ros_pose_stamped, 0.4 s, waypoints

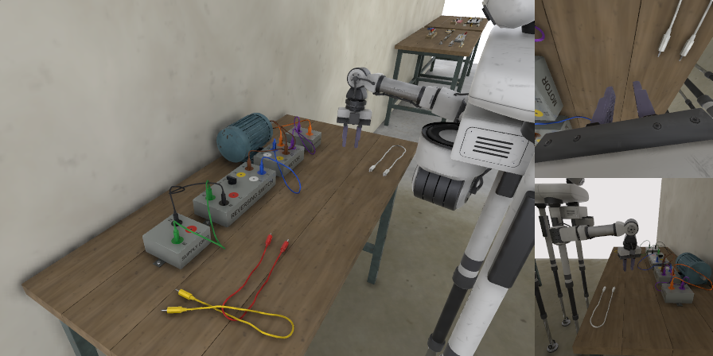R 561 -367 109, -5 17 -98, -94 -34 -1, 30. Base. Camera 229 742 646, 44 -73 -52, -86 -52 0
pose: {position: {x: 0.5614, y: -0.3673, z: 0.1094}, orientation: {x: -0.815, y: 0.572, z: 0.069, w: 0.055}}
gripper: {position: 0.0302}
base: {forward: 0.0000, left: 0.0000, turn_left: 0.000}

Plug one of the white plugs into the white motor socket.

pose: {position: {x: 0.5068, y: -0.4139, z: 0.0804}, orientation: {x: -0.713, y: 0.646, z: 0.197, w: 0.189}}
